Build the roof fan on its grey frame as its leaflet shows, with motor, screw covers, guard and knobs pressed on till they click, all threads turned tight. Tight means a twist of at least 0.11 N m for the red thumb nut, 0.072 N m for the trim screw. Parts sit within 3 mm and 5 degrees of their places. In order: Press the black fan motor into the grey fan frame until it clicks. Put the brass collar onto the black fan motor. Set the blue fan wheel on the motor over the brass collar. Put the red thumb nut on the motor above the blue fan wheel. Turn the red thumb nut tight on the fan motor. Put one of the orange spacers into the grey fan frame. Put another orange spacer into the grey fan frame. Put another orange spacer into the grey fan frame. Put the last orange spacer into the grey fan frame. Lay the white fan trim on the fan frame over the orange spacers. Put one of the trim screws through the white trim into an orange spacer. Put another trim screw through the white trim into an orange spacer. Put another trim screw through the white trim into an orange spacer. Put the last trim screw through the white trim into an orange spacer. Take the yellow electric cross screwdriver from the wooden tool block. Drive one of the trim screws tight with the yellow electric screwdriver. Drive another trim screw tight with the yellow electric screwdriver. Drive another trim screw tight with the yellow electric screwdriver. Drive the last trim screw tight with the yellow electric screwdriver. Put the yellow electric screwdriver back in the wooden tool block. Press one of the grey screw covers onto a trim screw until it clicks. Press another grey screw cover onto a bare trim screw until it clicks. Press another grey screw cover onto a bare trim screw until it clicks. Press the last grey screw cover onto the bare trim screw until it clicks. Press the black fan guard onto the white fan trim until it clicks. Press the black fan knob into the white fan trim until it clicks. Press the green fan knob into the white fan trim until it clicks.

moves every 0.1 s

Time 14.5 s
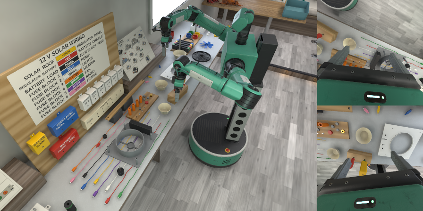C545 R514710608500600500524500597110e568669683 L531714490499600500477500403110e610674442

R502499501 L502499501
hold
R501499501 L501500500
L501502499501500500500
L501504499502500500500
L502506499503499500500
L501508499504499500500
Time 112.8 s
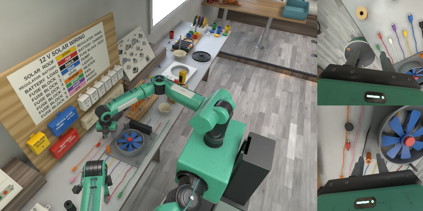C545 R428765452500600500600500496034e504705501 L441743352500600500463500593057e456697261

R525492567500511500500e535495542
R525492567500511500500e537496539
R525493565500511499500e536498534
R524493565500511499500e537499531
R524493566500511500500e537497528
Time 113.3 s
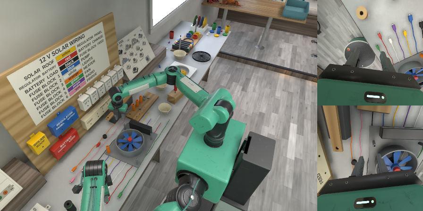C545 R441762487500600500597500476034e524702522 L441743352500600500463500593057e456697261

R524492566500511500500
R525492566500511500500
R524493566500511500500
R524494565500511500500e532499516
R522496560500510500500e526498512
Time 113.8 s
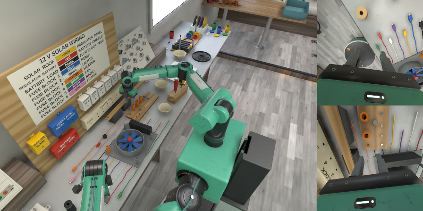C545 R453758521499600499590500457034e544702533 L441743353499600500463500593057e456697261

R516507542501507500500
R509518522501504499500
R503515507
hold
hold
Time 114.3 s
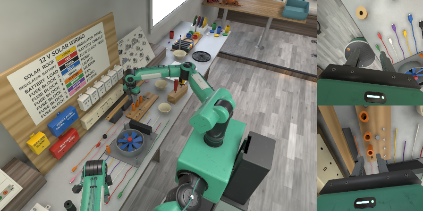C545 R456764530500600500588500453034e549704536 L441743353500600500463500593057e456697261

hold
hold
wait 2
R500499499
hold
hold
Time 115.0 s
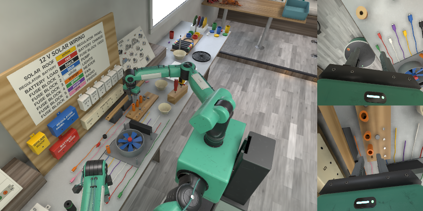C545 R456763530500600500588500453034e549704536 L441743353499600500463500593057e456697261

hold
R502511500
R502523500500500501500
R501529500
R501526500
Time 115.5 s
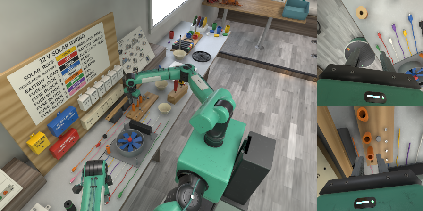C545 R456773530500600500588500453034e549707536 L441743353499600500463500593057e456697261

R501522499
R501518499e496505499
R501510500
hold
R501499500
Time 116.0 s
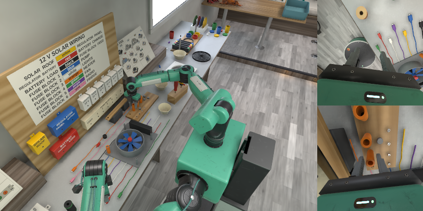C545 R456779530500600500588500453034e548710536 L441743353499600500463500593057e456698261

R501499499499500500479
hold
R501499500500500500500
hold
hold
R501499499500500500490
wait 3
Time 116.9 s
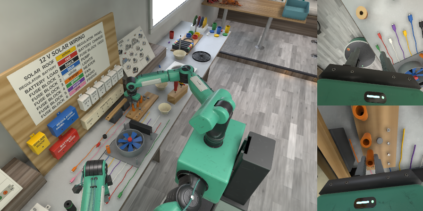C545 R456779530500600500588500453021e548710535 L441743353499600500463500593057e456698261

R501488500
R501476500
R501468500
R502469500
R502470501
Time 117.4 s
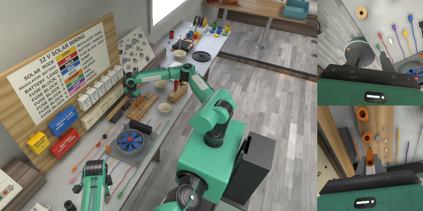C545 R456768529500600500588500453021e549706536 L441743353499600500463500593057e456698261

R501470501
R501469500e497485498
R501470498
R499473493500499500500
R497479484500498500500
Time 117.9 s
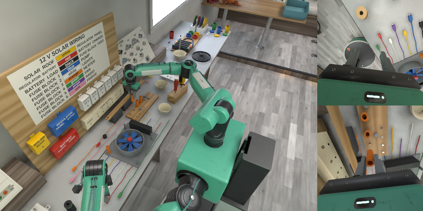C545 R456753529500600500588500453021e549699535 L441743353499600500463500593057e456698261

R492488466500496500500
R488496448500494500500
R485501437500493500500e472498487
R485501435500493500500e469496484
R486501436500493500500e468496482
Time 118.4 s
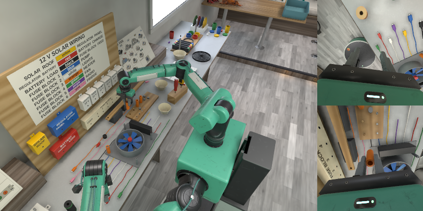C545 R449751503500600500593500462021e538697530 L441743353499600500463500593057e456697261

R487504441500493500500
R491513460
R496520481499498500500
R500515495
R502506500
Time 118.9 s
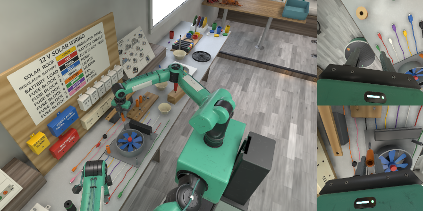C545 R444757485501600500595499469021e528700525 L441743353500600500463500593057e456697261

R502499500500500501500
hold
R501501500
R501513501
R501523501
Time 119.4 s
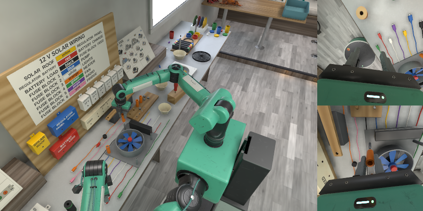C545 R444758485500600500595500469021e529701525 L441743352499600500463500593057e456697261

R501524501
R501518501
R501516500e498507499
R501518500e497506498
R501522500
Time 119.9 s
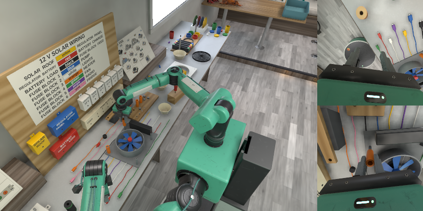C545 R444770485500600500595500469021e528706525 L441743353499600500463500593057e456697261

R501525500
R501524500
R502523500
R501514500
hold
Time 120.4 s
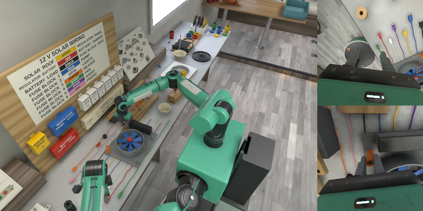C545 R444782485500600500595500469021e527712524 L441743353499600500463500593057e456698261

hold
R501500500500500500509
hold
R501500500500500500513
hold
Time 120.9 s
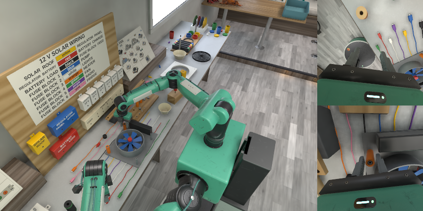C545 R444782485500600500595500469034e527712524 L441743353500600500463500593057e456698261

hold
hold
R502490501
R501475501
R502463503
